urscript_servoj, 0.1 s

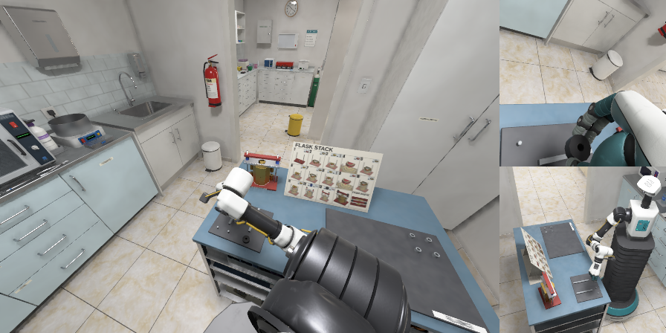R joints -1 33 131 15 -94 36, 399 -348 1024, -1 -1 -100, 94 -33 -1, 22, tips 15 28 124, 24 65 125, 5 65 125, -10 43 56, -22 42 51. Torso joints 442. Base. Head -51 38. Camera 46 -72 1558, 50 -61 -62, -77 -63 0
servoj([-0.0190, 0.5705, 2.2853, 0.2536, -1.6438, 0.6216])
rq_move(196)
set_thumb([0.015, 0.028, 0.124])
set_index([0.024, 0.065, 0.125])
set_middle([0.005, 0.065, 0.125])
set_ring([-0.010, 0.043, 0.056])
set_little([-0.022, 0.042, 0.051])
set_torso([0.442])
set_base([0.000, 0.000, 0.0000])
set_head([-0.8833, 0.6627])

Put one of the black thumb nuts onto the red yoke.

servoj([0.0705, 0.7441, 2.1693, 0.5055, -1.5194, 0.5429])
rq_move(235)
set_thumb([0.017, 0.057, 0.113])
set_index([0.022, 0.052, 0.121])
set_middle([0.005, 0.050, 0.118])
set_base([0.000, 0.000, -0.0004])
